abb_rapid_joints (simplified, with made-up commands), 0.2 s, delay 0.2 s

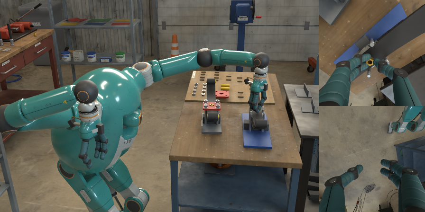R joints 115 136 -63 122 121 -108 -71, 267 -460 233, 0 0 -100, 0 100 0, 40, tips 0 -29 145, 12 28 146, -12 28 146. L joints 114 68 -75 62 -83 97 83, 630 352 121, 0 1 -100, 46 89 0, 6, tips 0 11 145, 12 -10 146, -12 -14 147. Torso joints 382. Base. Camera 916 -1311 886, -40 82 -41, 91 42 -4
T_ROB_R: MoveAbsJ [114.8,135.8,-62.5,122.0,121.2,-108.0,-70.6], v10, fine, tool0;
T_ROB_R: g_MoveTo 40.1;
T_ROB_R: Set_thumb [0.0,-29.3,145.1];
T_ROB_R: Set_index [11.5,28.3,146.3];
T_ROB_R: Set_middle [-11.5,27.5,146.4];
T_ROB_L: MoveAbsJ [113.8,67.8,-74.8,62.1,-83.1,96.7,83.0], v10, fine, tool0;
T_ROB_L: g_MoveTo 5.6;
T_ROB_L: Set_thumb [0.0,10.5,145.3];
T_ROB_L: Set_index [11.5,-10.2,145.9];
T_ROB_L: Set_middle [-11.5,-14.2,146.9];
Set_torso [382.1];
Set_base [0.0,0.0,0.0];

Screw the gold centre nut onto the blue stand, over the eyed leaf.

T_ROB_R: MoveAbsJ [114.8,135.9,-62.5,122.0,121.2,-108.0,-70.6], v10, fine, tool0;
T_ROB_R: g_MoveTo 40.8;
T_ROB_R: Set_index [11.5,28.4,146.2];
T_ROB_R: Set_middle [-11.5,27.3,146.5];
T_ROB_L: MoveAbsJ [112.8,67.2,-72.6,61.5,-84.3,97.7,31.8], v50, fine, tool0;
T_ROB_L: g_MoveTo 0.0;
T_ROB_L: Set_thumb [0.0,-1.3,140.0];
T_ROB_L: Set_index [11.5,0.0,141.5];
T_ROB_L: Set_middle [-11.5,-4.7,143.6];
Set_base [-0.1,0.2,0.0];
